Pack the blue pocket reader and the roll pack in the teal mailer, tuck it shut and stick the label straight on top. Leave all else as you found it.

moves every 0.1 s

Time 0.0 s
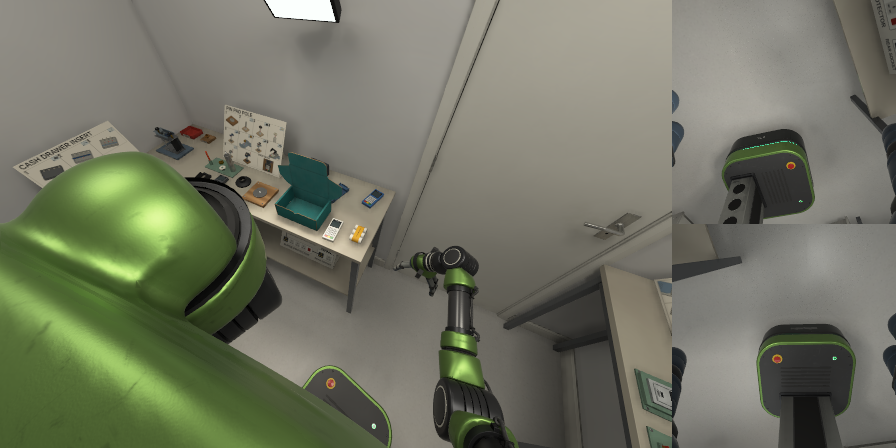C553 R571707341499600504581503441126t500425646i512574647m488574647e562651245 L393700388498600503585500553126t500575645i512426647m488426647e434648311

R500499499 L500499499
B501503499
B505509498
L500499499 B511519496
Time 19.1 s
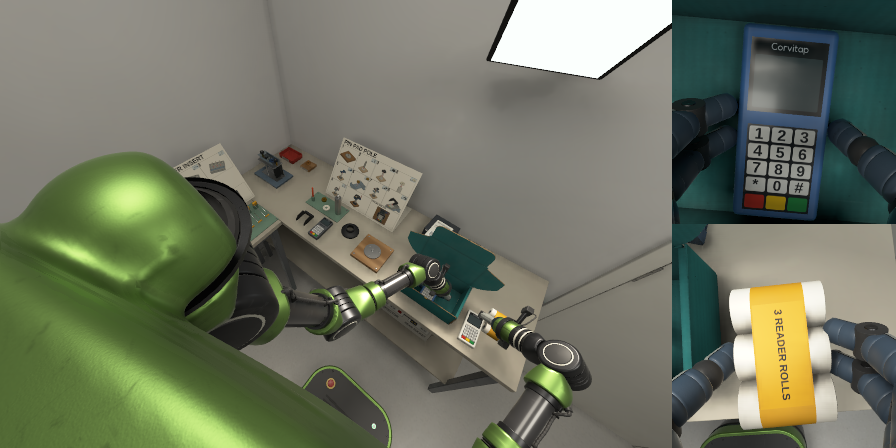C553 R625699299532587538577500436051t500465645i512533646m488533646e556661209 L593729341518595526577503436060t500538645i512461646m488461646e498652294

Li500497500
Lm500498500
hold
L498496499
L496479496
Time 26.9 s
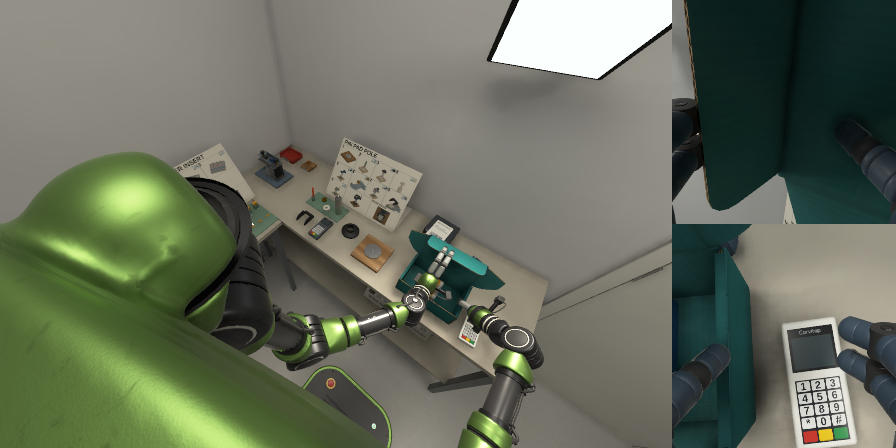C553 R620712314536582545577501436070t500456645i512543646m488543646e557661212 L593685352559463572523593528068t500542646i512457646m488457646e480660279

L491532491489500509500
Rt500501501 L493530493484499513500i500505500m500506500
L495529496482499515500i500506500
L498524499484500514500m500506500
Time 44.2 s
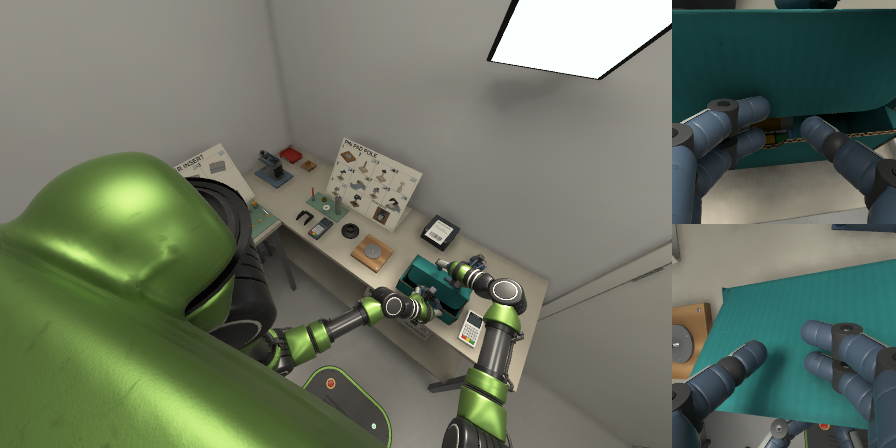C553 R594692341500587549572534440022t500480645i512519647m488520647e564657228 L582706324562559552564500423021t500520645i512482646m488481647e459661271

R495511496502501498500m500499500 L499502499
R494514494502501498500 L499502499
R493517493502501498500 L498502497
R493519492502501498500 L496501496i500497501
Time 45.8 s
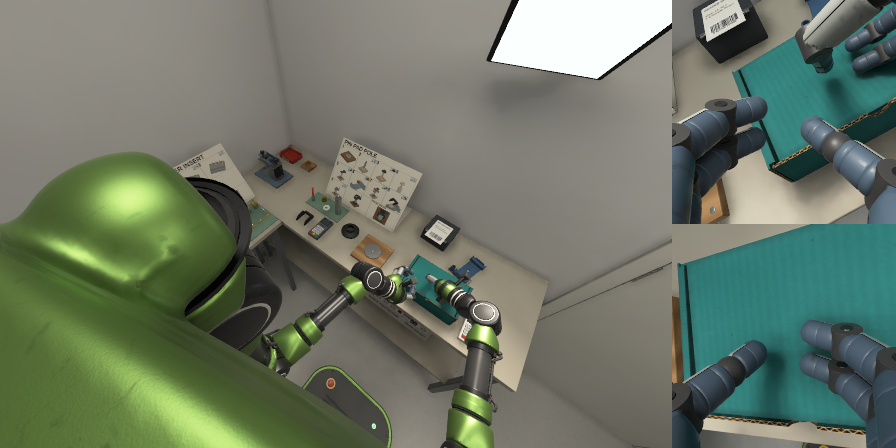C553 R590709337506583555572534440021t500480645i512519647m488518646e558660220 L565699339566554552532542415022t500520645i512481646m488481647e458661268

R516470498497498504500m500506502 L515483550521519517500
R529470497494496508500m500499500 L522484554521519517500
R539474497492495511500m500497499 L530486556521518517500
R545477496491494512500 L537489557521517516500
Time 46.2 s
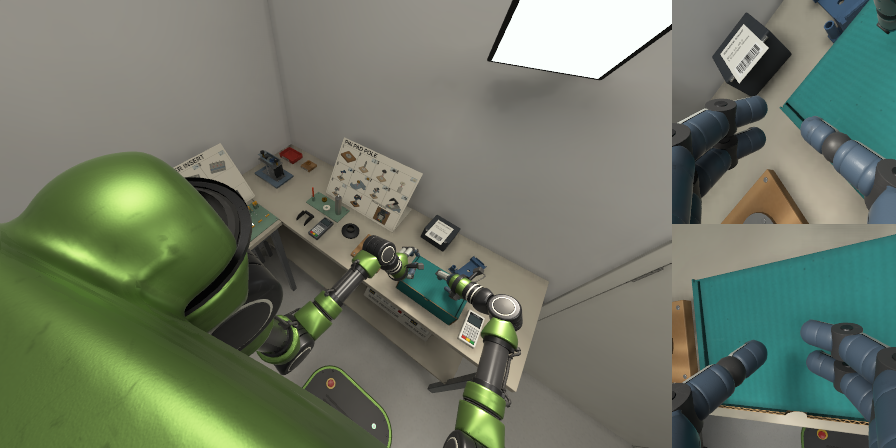C553 R597700336499586551572536441023t500480645i512519647m488521647e563658224 L571694356568554550504565424022t500520645i512481646m488481647e472661281

R546479496491494512500 L542494555520516515500
R544480495492494512500m500499500 L546499553520515514500
R531485495494496509500 L547507550520515513500
L547514547521515513500
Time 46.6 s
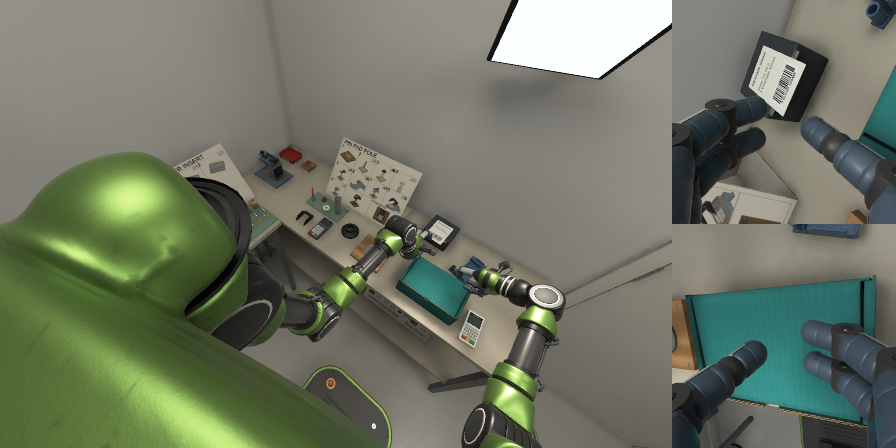C553 R610694334484589543571541442022t500480645i512519647m488520647e575652234 L585693374568553550481579442022t500520645i512481646m488481647e488655296

R505496498 L544525542522517514500
L538531535521517514500
L525525523516513510500
L513515511
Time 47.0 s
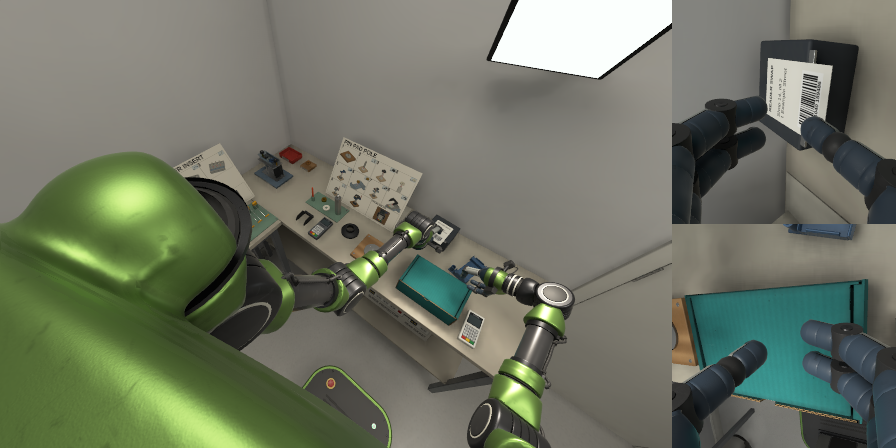C553 R612693334482589542570541442022t500480645i512519647m488519647e577651235 L598702387570552549460585467022t500520645i512481646m488481647e502646308

hold
hold
hold
hold
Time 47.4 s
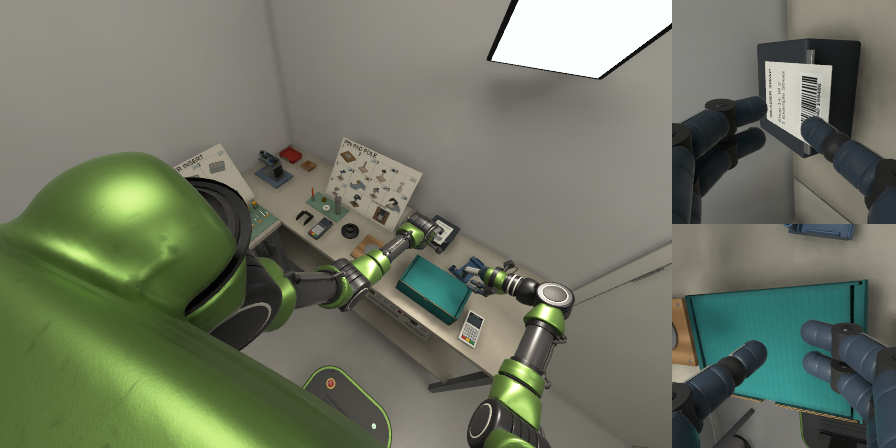C553 R612693334482589542570541442022t500480645i512519647m488519647e577651235 L600703388570551550458586470022t500520645i512481646m488481647e504645308

hold
L500512500499502501500t500503500i500497500m500497500
L501524500499503502500
L502531502498504503500
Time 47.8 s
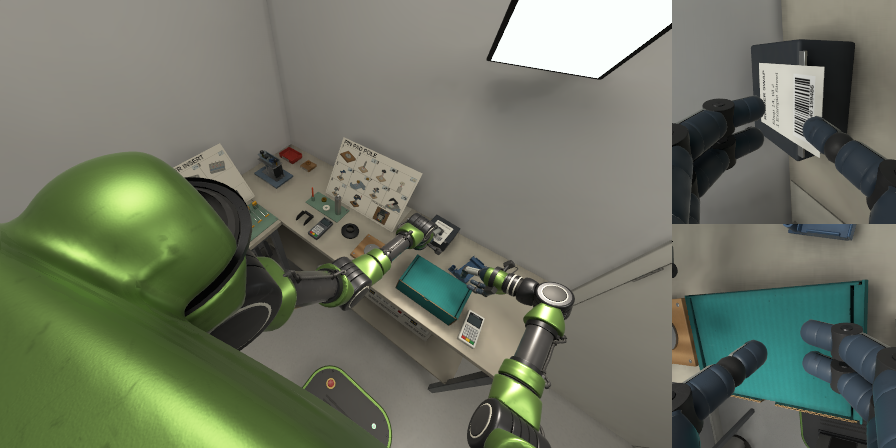C553 R612693334482589542570541442022t500480645i512519647m488519647e577651235 L600707388570552548457585470026t500522645i512479646m488479647e505644310

L504529504499504502500
L506522507
L507514508
L505506506
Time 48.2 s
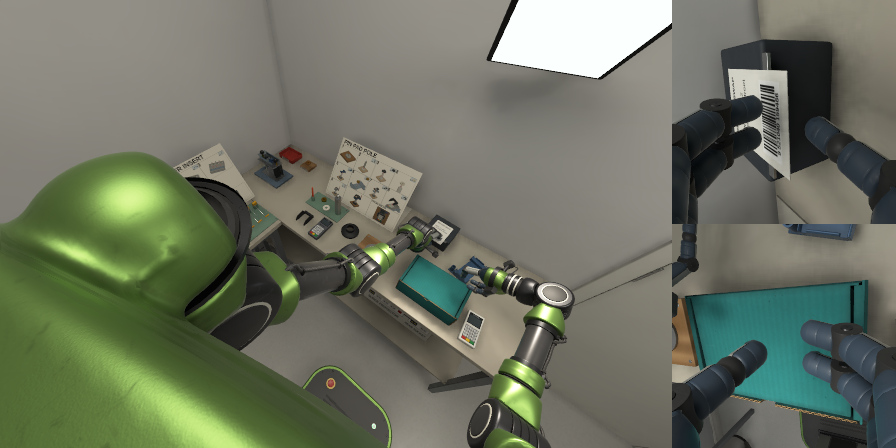C553 R612693334483589542570541442022t500480645i512519647m488519647e577651235 L602715390571554545454584471028t500523645i512478646m488478647e511636316

hold
hold
hold
hold
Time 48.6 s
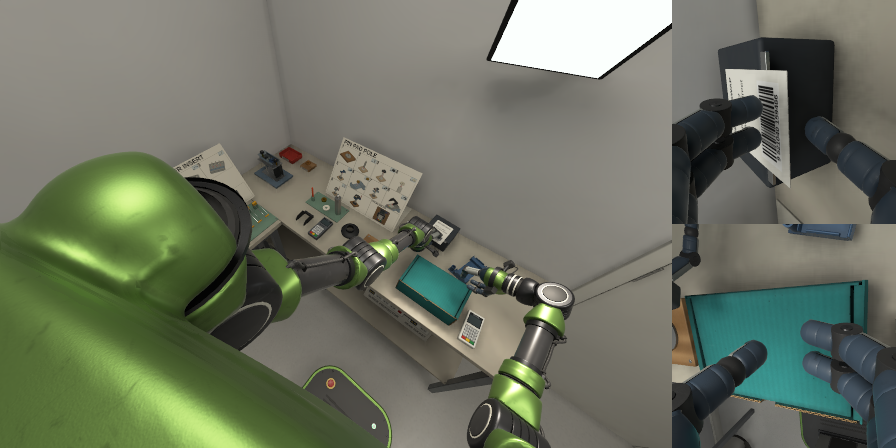C553 R612693334482589542570541442022t500480645i512519647m488519647e577651235 L603716391571554545454584471028t500523645i512478646m488478647e513634318

hold
hold
hold
L499498498
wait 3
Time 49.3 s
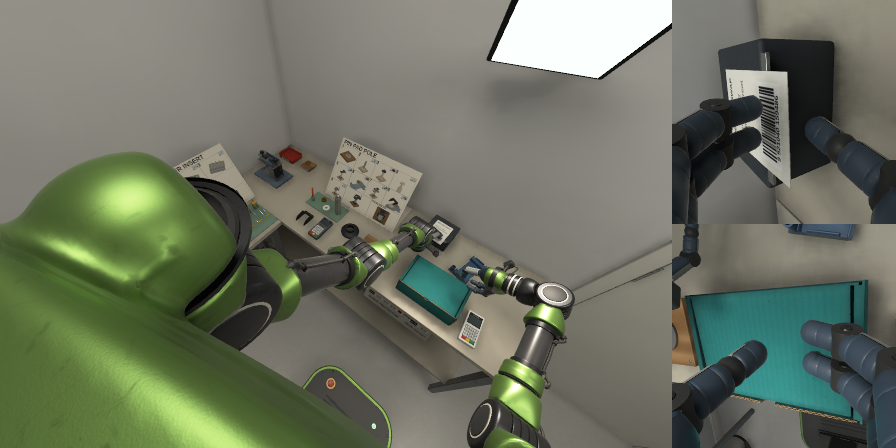C553 R612693334482589542570541442022t500480645i512519647m488519647e577651235 L603716391571554545454584471028t500523645i512478646m488478647e513634318

Lt500496500i500504500m500505500
Lt500495500i500505500m500506500
Lt500495500
Lt500495500i500505500m500506500
Lt500495500i500505500m500506500
